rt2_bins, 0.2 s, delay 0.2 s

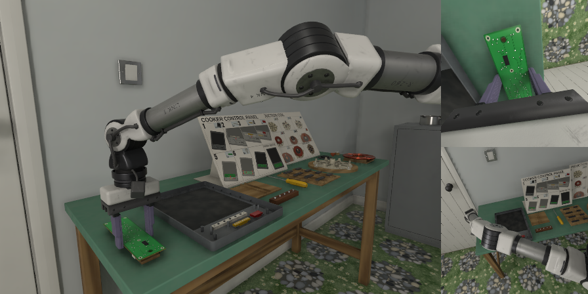R 890 202 24, 1 -1 -100, 44 90 -1, 57. Base. Camera 529 595 299, 36 -92 -16, -93 -37 -2

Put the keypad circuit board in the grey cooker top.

0 122 120 139 128 128 109 146 128 128 128
